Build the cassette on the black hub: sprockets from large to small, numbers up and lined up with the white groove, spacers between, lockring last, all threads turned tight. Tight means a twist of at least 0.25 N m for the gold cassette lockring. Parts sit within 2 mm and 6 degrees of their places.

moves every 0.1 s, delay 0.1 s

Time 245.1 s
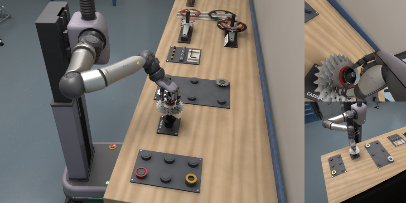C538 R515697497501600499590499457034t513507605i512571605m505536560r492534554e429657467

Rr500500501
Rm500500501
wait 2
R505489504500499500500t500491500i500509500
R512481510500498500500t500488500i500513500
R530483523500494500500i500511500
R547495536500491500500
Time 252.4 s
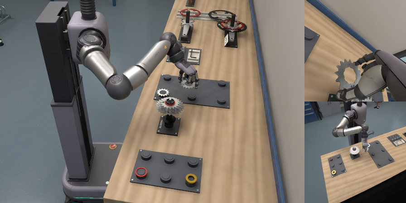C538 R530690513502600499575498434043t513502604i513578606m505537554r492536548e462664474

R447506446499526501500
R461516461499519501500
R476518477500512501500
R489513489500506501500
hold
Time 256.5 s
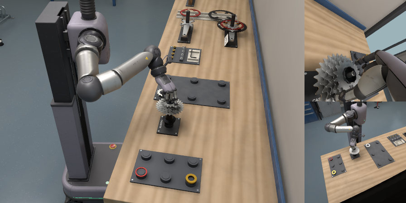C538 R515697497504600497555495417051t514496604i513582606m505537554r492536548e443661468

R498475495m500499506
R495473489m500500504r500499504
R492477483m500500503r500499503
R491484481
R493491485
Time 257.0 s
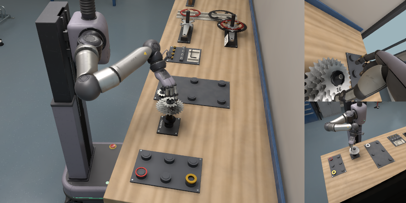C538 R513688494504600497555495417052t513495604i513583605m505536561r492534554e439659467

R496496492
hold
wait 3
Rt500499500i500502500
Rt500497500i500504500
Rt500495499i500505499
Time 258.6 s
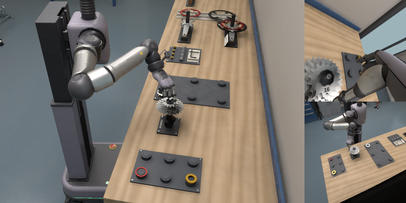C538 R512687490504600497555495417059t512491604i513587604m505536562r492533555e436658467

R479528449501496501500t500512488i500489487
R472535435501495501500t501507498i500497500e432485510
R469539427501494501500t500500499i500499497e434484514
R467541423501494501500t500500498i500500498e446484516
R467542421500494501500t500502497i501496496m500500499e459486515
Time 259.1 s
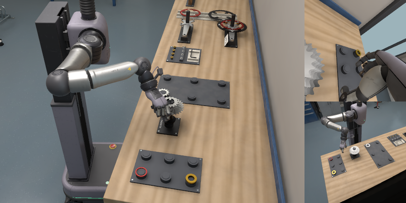C538 R503700468502600499560498420036t513507598i513573598m505536562r492534555e411653471

R467542422500495501500t500500497i500499496m500501500
R468540424500495501500t500500499i500501500
R472535432500496501500t500501501i500498500m500500499r500500499
R477529445500496501500t500500498i500499498m500500501r500500501
R484520462t500500501i500499499
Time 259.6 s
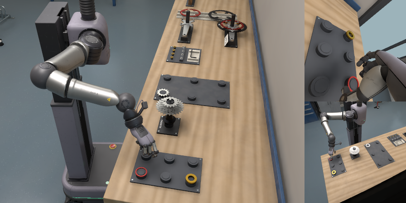C538 R490716438500600500566500425033t513508595i513571595m505537562r492534555e404651474

Rt500503500i500497500m500500499r500501499
Rt500500499i500500499m500499500r500501500
R500500499t500500499i500499500m500499500
Rt500502500i500497499m500500499r500500499
Rt500503500i500497499m500500497r500500498
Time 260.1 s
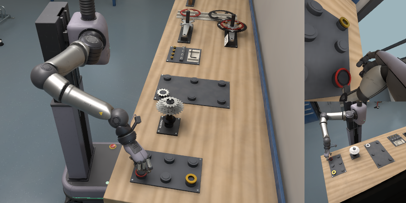C538 R487720430500600500567500426031t513508594i513569593m505536562r492534555e405651473

R501501501t500500498i500502499m500501500r500499501
R501508501
R501516501m500500502
R501521501
R501520501
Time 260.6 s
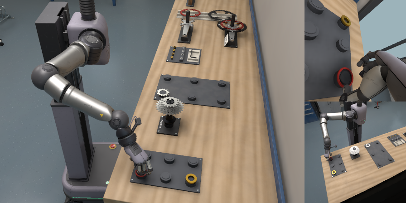C538 R487724430500600500567500426032t513509592i513570592m505537562r492533556e406652473

R500514501
hold
hold
Rt500503499i500496499
Rt500505499i500495499
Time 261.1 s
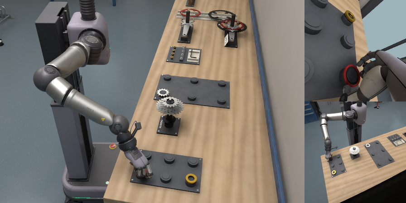C538 R487727430500600500567500426032t513509592i513570592m505536562r492533556e407653472

hold
Rt501506499i501495500
Ri501495500
hold
Rt499500500i500499500r500500499
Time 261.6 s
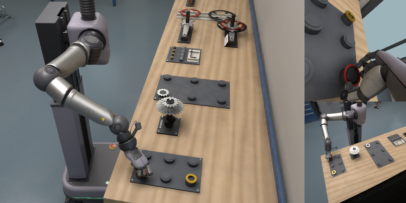C538 R487727430500600500567500426023t514514591i514564591m505536562r492533556e407653472

Rt499501499i500498499m500500498r500500498
Ri500498499m500500497r500500497
Rt500503499i500497499
Rm500500497r500500497
Rm500500497
Rr500500498
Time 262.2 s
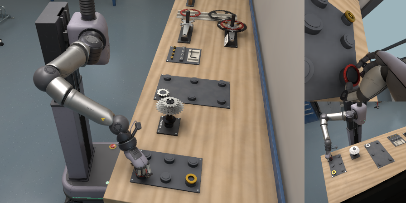C538 R487727430500600500567500426023t513515590i513564591m505537559r492533552e407653472

Rm500500498r500501498
hold
R502493504500499500500
R504481509500498500500
R510467523500494500500
R518456541500489500500
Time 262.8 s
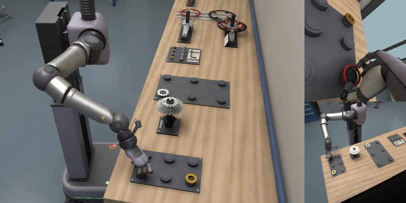C538 R488723433500600500569500427023t513515590i513564591m505537556r492534550e405652473

R524450559500484500500
R529447570500481500500e498494502
R531447575500479500500e504496499
R532447577500478501500e512499495
R533451579500478501500e520504491
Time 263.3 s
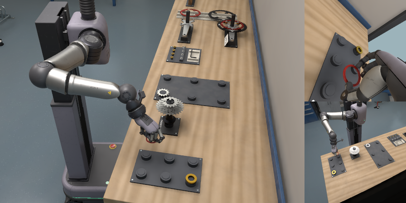C538 R498705455500600500583500444023t513515590i513564591m505537556r492534550e403650474

R533455581500478500500e530506489
R534466582500477500500
R534482582500477500500
R529500571501480500500
R522516553501486500500
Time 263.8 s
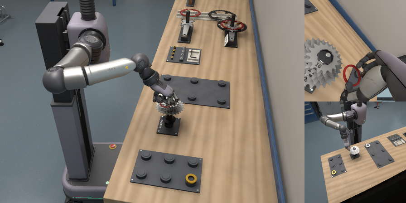C538 R512691489500600499597500474023t513515590i513564591m505537556r492534550e419654469

R513520533501491500500
R506515517
hold
hold
hold
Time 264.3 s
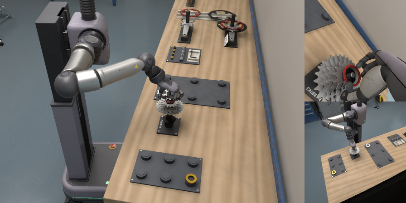C538 R516696497500600500598500482023t513515590i513564591m505537556r492534550e425656468

R500500501
hold
R499501500505500498500
R499502500509500496500
R499503499509500496500
R499503500
R500503501503500499500
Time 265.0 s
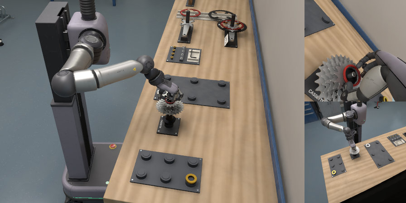C538 R515697497502600507598499482023t513515590i513564591m505537556r492534550e422655468

R501504501
hold
R500501501
hold
hold
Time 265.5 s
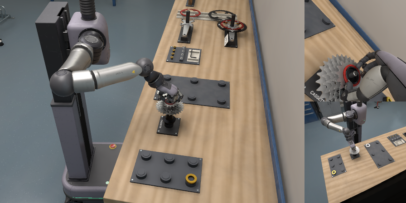C538 R515699497503599510598499482023t513515590i513564591m505537556r492534550e421655468

hold
Rt500501500i500498500
Rt500499500i500499500
Ri500502500
Rt499497500i500503500
Rt498496501i499505500
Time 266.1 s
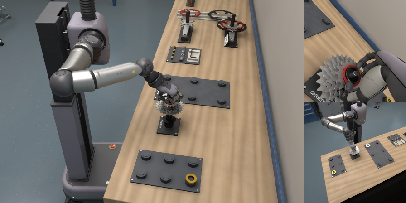C538 R515698497503599510598499482023t513514590i513564591m505537556r492534550e421655468

Rt499495501i499505501m500500503r500500503
Rm500500505r500499504
Rt501498500m500500505r500499504
Rr500500503
Rm500500502r500500502
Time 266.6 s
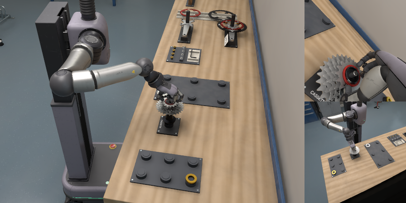C538 R515698497503599510598499482032t512509591i513570592m505536560r492534553e421655468

R500495501
R500485501
R500476504
R500470510
R499471517
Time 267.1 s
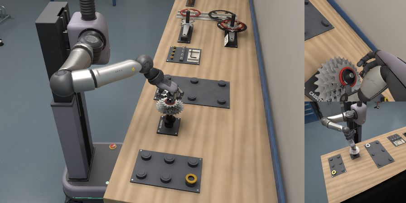C538 R515693498503599510598498482032t513509591i513570592m505536562r492534555e422655468

R498478523
R498486522
R499493515
hold
R500499503
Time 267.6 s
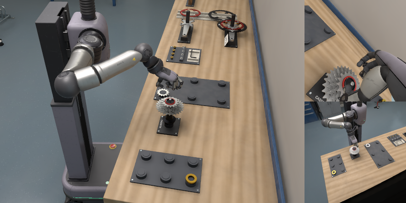C538 R515687505503599510598498482032t513509591i513570592m505536562r492534555e425656468

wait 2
Rt500499501i500501501
Rt501497506i500505507
Rt501491511i499512511
Rt499485511i500516510
Rt500484507i501512505
Rt501489502i501504501
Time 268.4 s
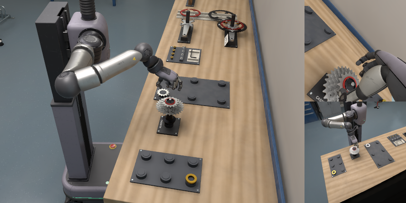C538 R515687505503599510598499482051t513497603i512586604m505536562r492534555e425656468

Rt500495500i501502500
hold
hold
hold
R500505509499494500500t500505501i500490501
R499511518499487500500
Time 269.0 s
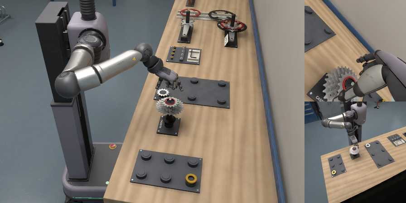C538 R515687505503599510598498482061t513490603i513589604m505536562r492534555e425656468

R498520532498476500500t500506501i500492501
R497527544497466500500
R496536556496456500500
R495542565496449499500
R494545570497445498500t500501500
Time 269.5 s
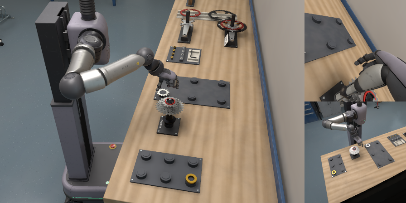C538 R514697519500600506598499522049t513497605i513580605m505536562r492534555e429657467

R494545571497445498500t500502499
R494542566498449497500t500501500i500497500
R495537558498454497500t500505501i500493501m500500498r500500498e549527512
R495530546499464497500t499501500i499500500m500500501r500500501
R496522534499473498500m500500501r500500501
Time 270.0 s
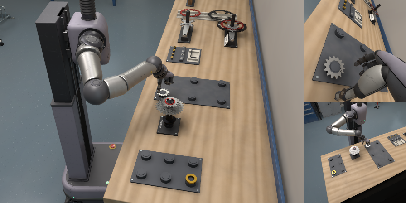C538 R512715546500600502556499583043t513500605i513575606m505536561r492534554e451667470

R497513521500484499500m500500501r500500501
Ri500502500
hold
hold
hold
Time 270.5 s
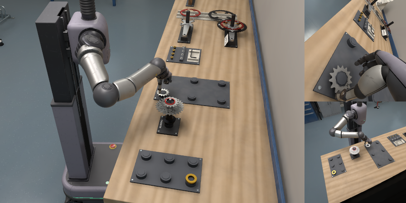C538 R511718551501600502544498590046t512499605i512579606m505536562r492534555e455670472

R500508501
R500516501
R500522501
R499520501
R499514501
hold
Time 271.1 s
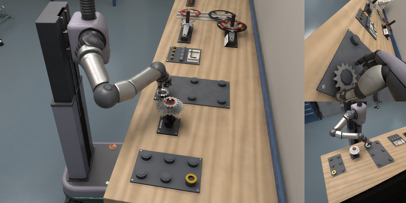C538 R511724552500600502544498590046t512499605i512579606m505536562r492534555e456672472

hold
hold
R500500500499500500500
hold
hold
hold
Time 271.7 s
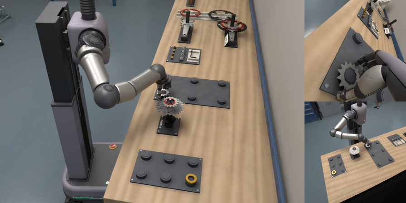C538 R511726551501600501544498590046t512499605i512579606m505536562r492534555e456672472

Rt500504500i500496500
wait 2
Rt500503500i500496500
Rt500503500i500496500
hold
Rt500501500i500499500
Rt501504500i501496500m500500498r500500498
Rm500500497
Rt500506500i500494500r500500497
Ri500494500m500500497
Rm500500497r500500498
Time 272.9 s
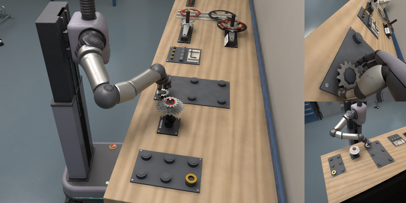C538 R511726551501600501544499590038t513504605i513573605m505536560r492534553e456672472

Rr500500498
Rm500500498
R500498501
R501488498500504500500r500501499
R502477494500511500500
R505469484500525500500
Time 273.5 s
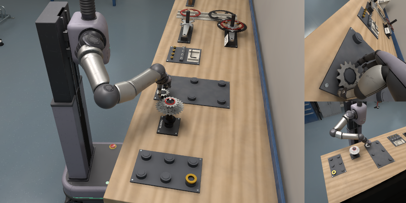C538 R511725551500600501545499589038t512504605i512573605m505537556r492534551e456672472

R507466475500538500500
R509466466500550500500
R510465462500557499500
R511465460500560499500
R511465460500562499500
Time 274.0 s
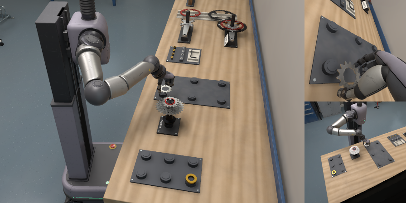C538 R514713541501600500582499557038t512504605i512573605m505537556r492535550e448665469

R511465460500562499500e504498502
R511465460500562500500
R511466459500562500500
R511467459500562500500
R508470460500562500500
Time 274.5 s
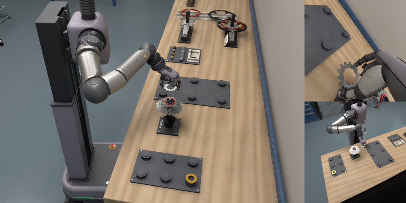C538 R518698523501600500595499469038t512504605i512573605m505537556r492535550e451663470

R505474462499561500500e531494510
R501481467499554500500
R499488472499546501500
R496493476499540501500e508468504
R493497475500541501500e500451504
